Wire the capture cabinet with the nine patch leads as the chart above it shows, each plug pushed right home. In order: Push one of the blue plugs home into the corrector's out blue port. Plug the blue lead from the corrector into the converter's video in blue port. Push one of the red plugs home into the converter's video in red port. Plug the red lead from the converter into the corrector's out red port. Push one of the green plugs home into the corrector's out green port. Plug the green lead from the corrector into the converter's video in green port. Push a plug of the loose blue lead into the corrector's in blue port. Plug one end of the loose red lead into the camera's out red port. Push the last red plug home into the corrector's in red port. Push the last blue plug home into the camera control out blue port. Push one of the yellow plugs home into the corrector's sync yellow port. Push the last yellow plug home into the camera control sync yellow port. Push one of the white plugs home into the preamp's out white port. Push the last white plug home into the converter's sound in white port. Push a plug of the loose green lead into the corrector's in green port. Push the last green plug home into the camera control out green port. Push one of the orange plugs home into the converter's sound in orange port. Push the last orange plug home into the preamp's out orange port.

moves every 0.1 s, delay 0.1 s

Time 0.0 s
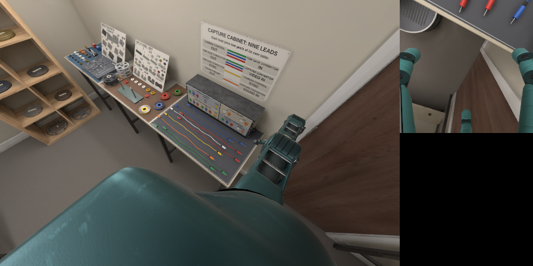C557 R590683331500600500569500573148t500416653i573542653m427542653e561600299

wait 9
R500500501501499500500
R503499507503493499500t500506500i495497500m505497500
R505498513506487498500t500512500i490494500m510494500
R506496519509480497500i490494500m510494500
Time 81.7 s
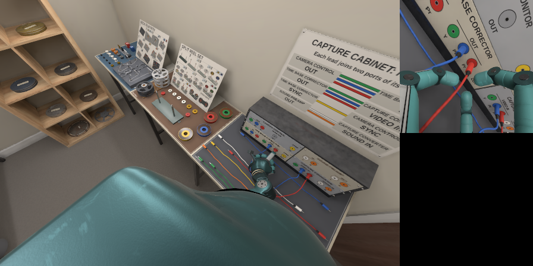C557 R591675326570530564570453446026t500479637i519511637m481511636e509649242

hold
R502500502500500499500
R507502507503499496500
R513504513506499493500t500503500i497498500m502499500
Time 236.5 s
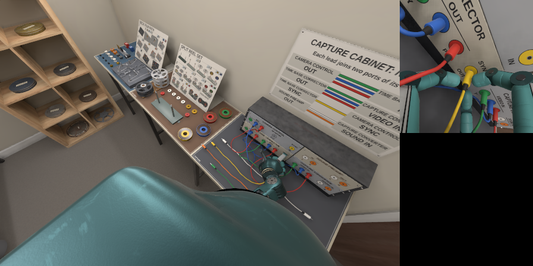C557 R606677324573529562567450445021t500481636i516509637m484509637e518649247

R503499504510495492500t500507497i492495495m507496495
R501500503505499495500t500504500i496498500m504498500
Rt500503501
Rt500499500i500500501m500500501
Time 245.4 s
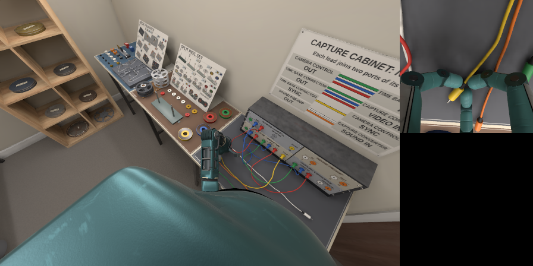C557 R528691337500600500405500468012t500484636i509505636m486508636e509646267

Ri496498500
Ri496498500
Ri496498500
Ri496498500
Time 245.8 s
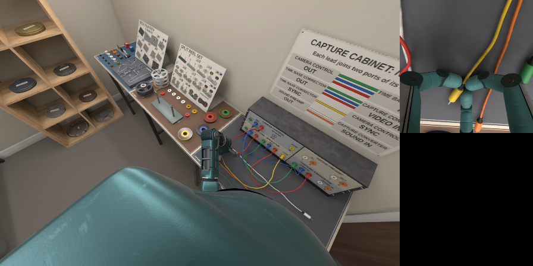C557 R528691337500600500405500468009t500483636i505503636m486508636e509646267

Ri496498500
Rt500501500i499500500m501500500
Rt500504498i497498497m504498498
Rt500506497i494497495m507496496
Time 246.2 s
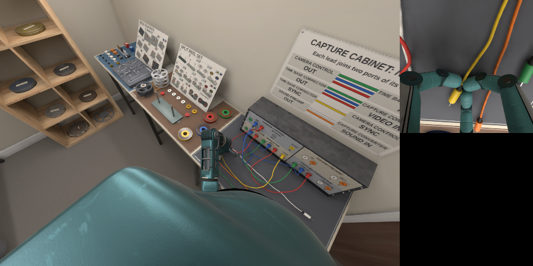C557 R528691337500600500405500468007t500484636i503502636m487508636e509646267

hold
Rt500504498i495497496m504498498
Rt500504498
hold
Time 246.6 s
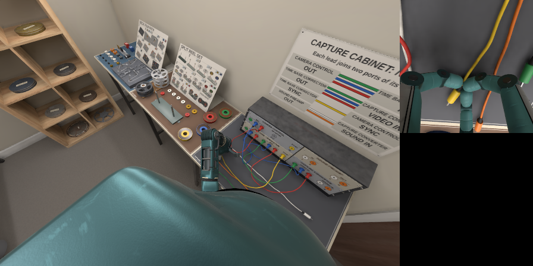C557 R528691337500600500405500468004t500485636i503502636m490506634e509646267

hold
R500496500
R500491500501500500500
R501484498505500500500
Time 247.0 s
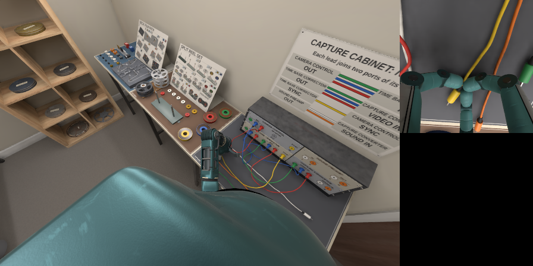C557 R528689337500600501405500468004t500485636i503502636m490506634e509646267

R503479494509502500500
R509472487515507504500
R516467481520514508500
R527464475522522512500t500505498m503498498
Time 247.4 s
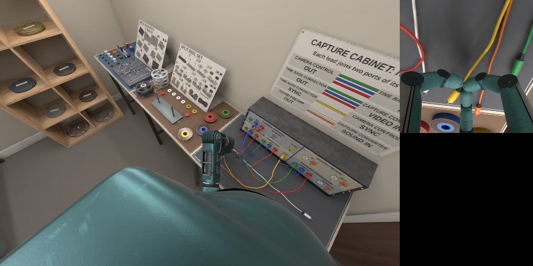C557 R531679334497598518403502475004t500485636i503502636m490506634e510648256

R537463471522527515500i494496495
R546465471521530514500t500506497i493496494m505497497
R552470474519532513500i492495494
R556477479516532513500t500506497
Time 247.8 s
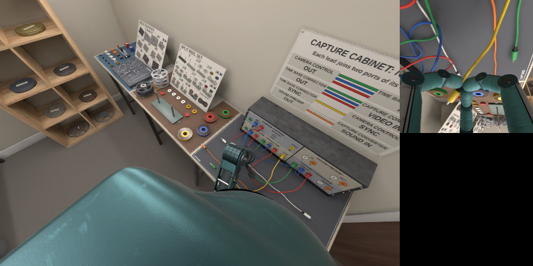C557 R547663323493585551402483514003t500485636i503502636m490506634e511649247

R560483484513530513500
R564489491511527513500m505497497
R565495497509525515500
R559502504506520516500t500507496
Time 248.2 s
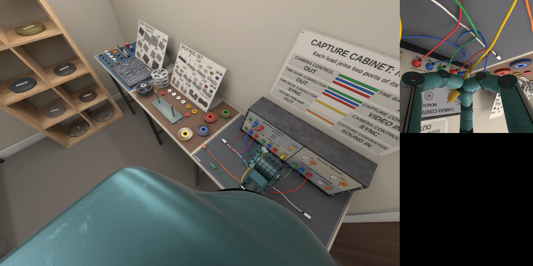C557 R578656317503572570426455550003t500485636i503502636m491505635e522647253

R549507509502513514500
R535509511499507510500
R522509510497503507500
R509505506
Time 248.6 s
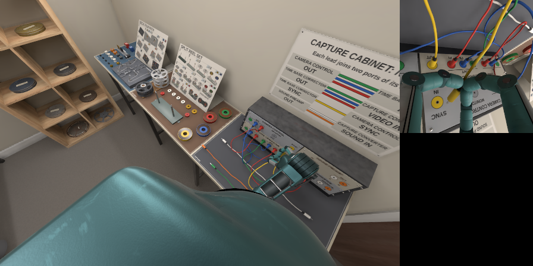C557 R593660321500571570441443558002t500486636i503502636m491505635e536642260

R502501502t500506496i492496494m504498497
Rt500505497i493496495m503498498
hold
R500500500
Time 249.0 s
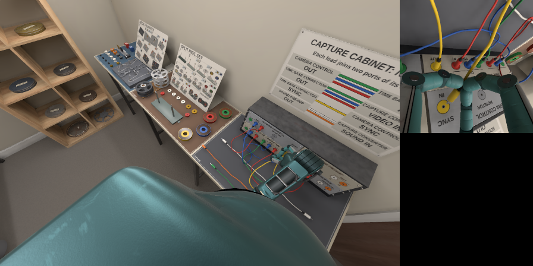C557 R594660322500572569442443559003t500485637i503502637m491505635e537642261

R503501502500500499500
R506501505500499498500
R507500506500499498500
R506500505
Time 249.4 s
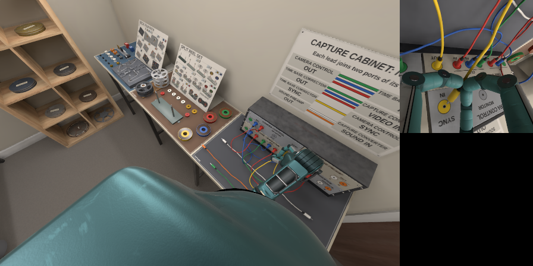C557 R596661324500572569441445558003t500485637i503502637m491505635e538641262

R505499505
R505499504
R504499503
R503499501501501499500
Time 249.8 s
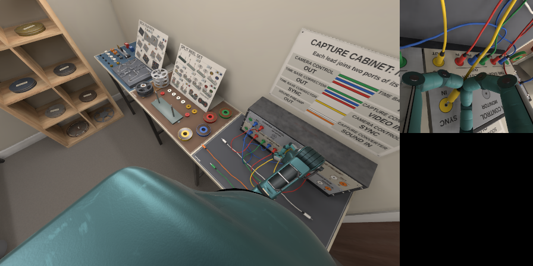C557 R599660325501572569441445558003t500485637i503502637m491505635e540640263

R502498499
R502495498502502498500
R502494498502503498500t500506496i492496494m504498497
R503494497503503497500t500507496i492495493m505497496
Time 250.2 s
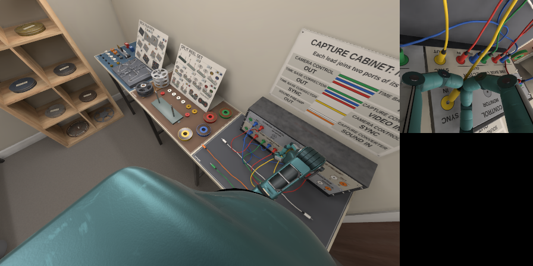C557 R599659325504571571441445559003t500485637i503502637m491505635e539641262

R504493497503503497500i491495493
R504492497503504497500
R504492497503504497500
R505494498503504497500
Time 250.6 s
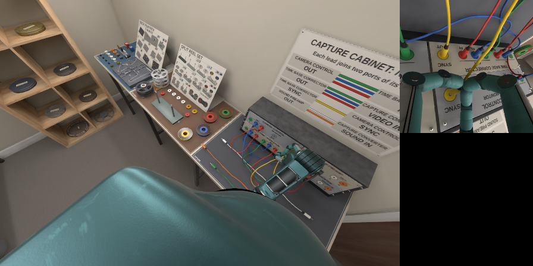C557 R600656323510568573442445560002t500486637i503502637m491505635e537642261

R505496501502503497500t500506497i493496495m504498498
R505497503t500506496i492495494m505497497
Rt500507496i491495493m505497496
hold
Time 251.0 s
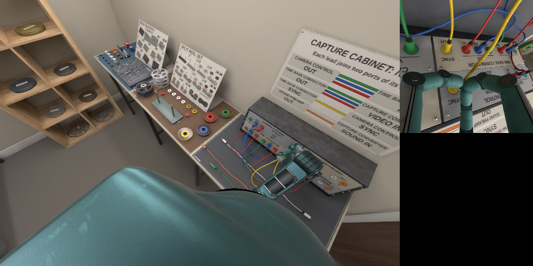C557 R601655323514566574442445560002t500486637i503502637m491505635e537643261

hold
hold
hold
R501500501
R500500500501501499500t500504497i496498496m502499498
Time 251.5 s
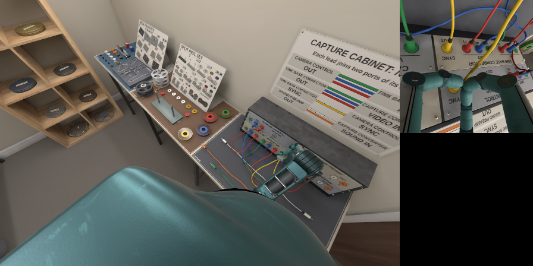C557 R601655323514566574442445560002t500486637i503502637m491505635e537643260

R501501500504506494500t500500499i506503499m497502500
R503501502507512488500t500496500i512507500m494504502
R503501503509516485500t500496500i513508500
R503502502509516484500t500496501i511506501
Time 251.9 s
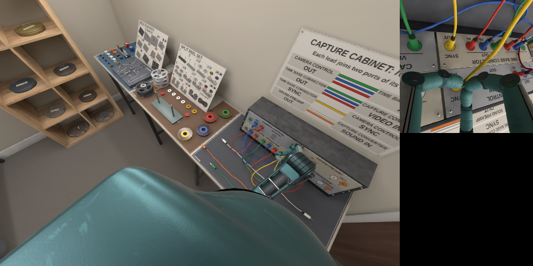C557 R603655323535556575444448564014t500483636i512507636m486508636e527646256

R503502502509516484500i505503500
R504502502509516485500i501501500
R504503502509516485500
R504502502509515485500t500503500i498499501m502499500
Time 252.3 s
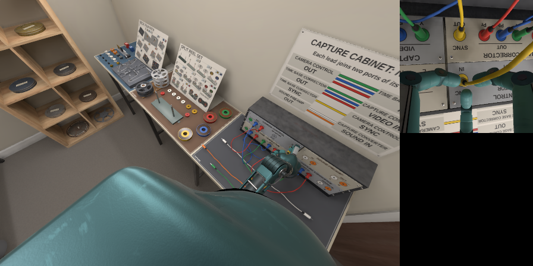C557 R605655324560538571448451570020t500481637i517510636m485509637e517648251

R503501503509509488500t500503498i498499499m503498498
R503500503508503491500t500507496i493496496m508496495
R503500502505501495500t500504500i496498500m504498500
Rt500503501i497498501m503498501
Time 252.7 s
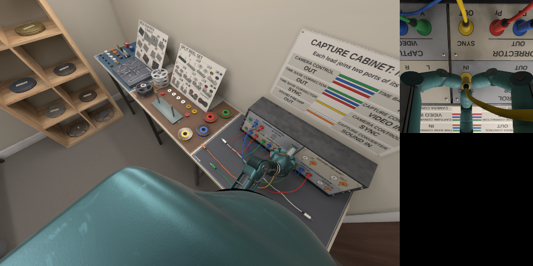C557 R607655325572518567447451570011t500486635i513507635m489506634e515649249

Rt500500501i498499500m502499500
Rt500508494i488493490m511493490
R501501501t500514487i480488480m519489480
Rt500512490i483490484m517490484
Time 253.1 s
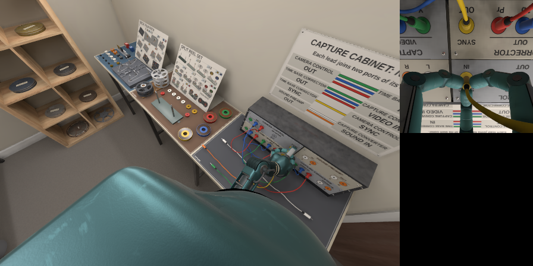C557 R607655325572517567447451570008t500487635i511507635m490506635e515649249

Ri484491486m516491485
Rt500512490i482490484m518489483
R501502500t500514489i480489481m520488480
R502502501t500515488i479488480m521488479
R504503503
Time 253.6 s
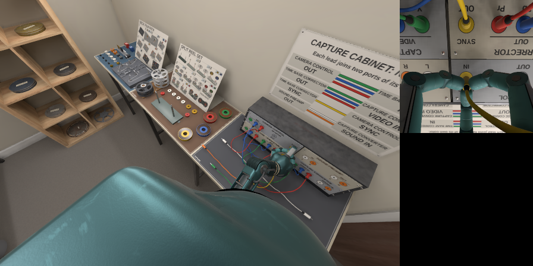C557 R607655326572517567447451569008t500488634i511506634m490506634e515649249

R506503505
R508503507
R509503508
R510503509
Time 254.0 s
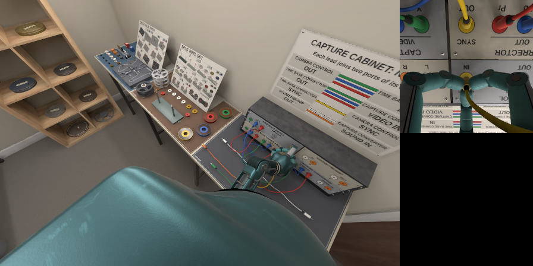C557 R609655327572517567447451570008t500488634i511507634m490506633e517649251

R511503510
hold
hold
R505503505
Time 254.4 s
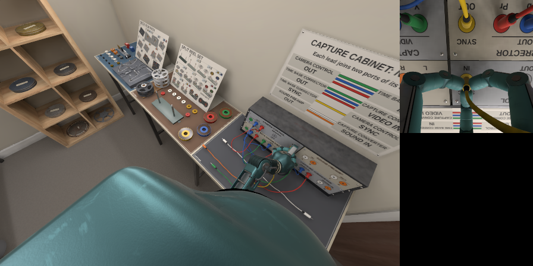C557 R610655328572517567447451570008t500488634i511507634m490506633e518649253

R502503502t500512492i483490487m516491487
R501503501t500504497i493496496m506496496
R501502501t500499500i499500500m501500500
R501502501t500498500i501500500m499500500
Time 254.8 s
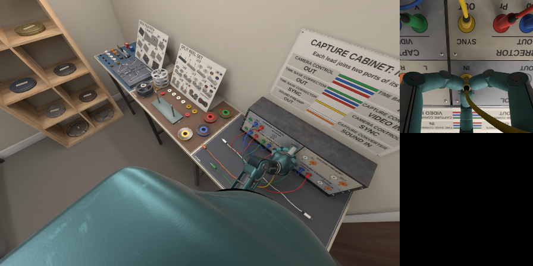C557 R608655327572517567447451569009t500487634i511507634m490506634e516649251

R500501500t500498500i502501500m499501500
Rt500498500i502501500m498501500
R498500498t500495500i505503500m495503500
R492499493499499501500t500495501i505503501m493504501
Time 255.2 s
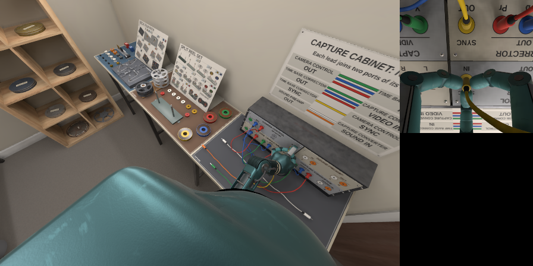C557 R608655326572518567448451570014t500484634i514508635m488507634e515649250

R486499487497499503500t500495502m494503502
R481497482495500506500
R478493479493499507500i501501501
R479485480489493503500
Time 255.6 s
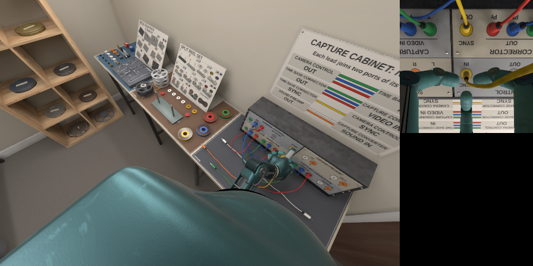C557 R599653318569530566450454573025t500479636i518510636m482510636e511649245

R481478483486486499500
R474475488481479497500m499500501
R464475495477474497500
R456484506474471496500
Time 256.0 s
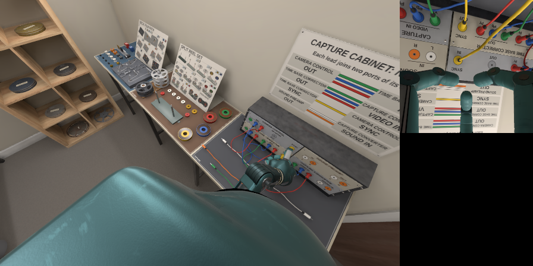C557 R587644314550545573429473565025t500479636i518510636m482510636e509649242

R451493517474471496500
R450502526476472496500
R451508532477473496500
R453513535477474497500
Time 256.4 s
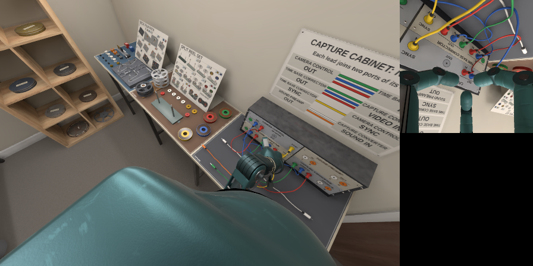C557 R563645325521573565405500531025t500479636i518510636m482511637e512649249

R455517537478475497500
R457520538479475497500
R459523539478475497500
R463527540477474497500
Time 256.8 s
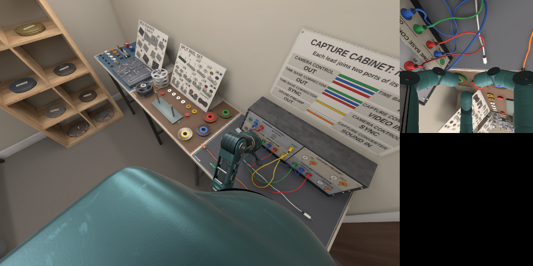C557 R546654339507589546400508498025t500479636i518510636m482511637e513646263

R468530539477473497500
R477532536477473497500
R487532531478474497500
R496528522482479498500
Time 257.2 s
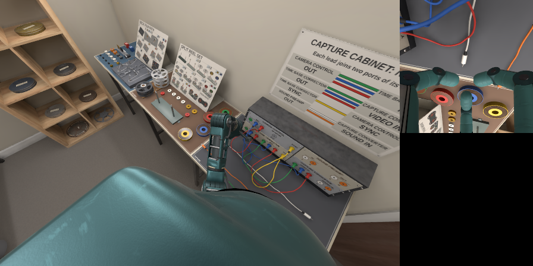C557 R535669355499600509412504453025t500479636i518510636m482511637e513640280

R502522514487485498500
R503512506494492499500
R502504501499497500500
hold
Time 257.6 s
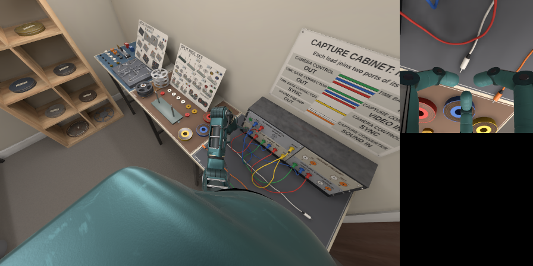C557 R536674357500600500418500443025t500479636i518510636m482511637e514637285

hold
R504511496500502500500t500497500i503502500m498501500
R507523492500503500500m497501500
R507528489500503500500
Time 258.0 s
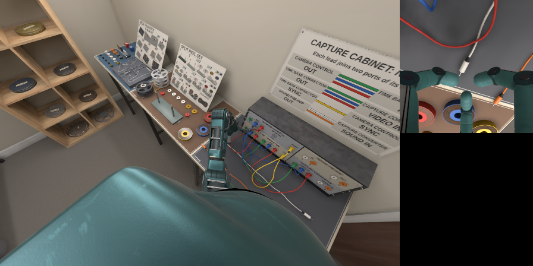C557 R537679355500600500417500445029t500477636i520511636m480511637e514639283

R507526489500503500500
R505522493
R502517498
R500512501
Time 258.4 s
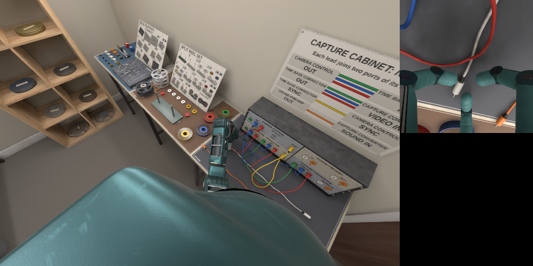C557 R539688353500600499415500447032t500476636i521512636m479512637e514641279

R499509501
R499505500
hold
Rt500504500i498499500m502499500
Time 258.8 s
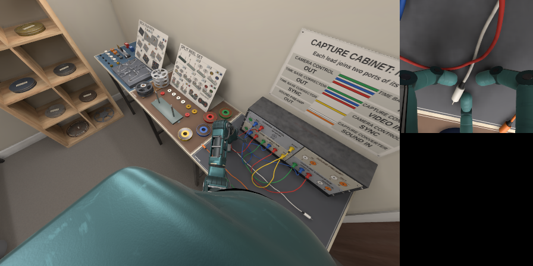C557 R539691353500600500415500447032t500476636i521512636m479512636e514641279

Rt500506500i496498500m504498500
hold
Rt500504500i496498500m504498500
Rt500503500i496498500m504498500
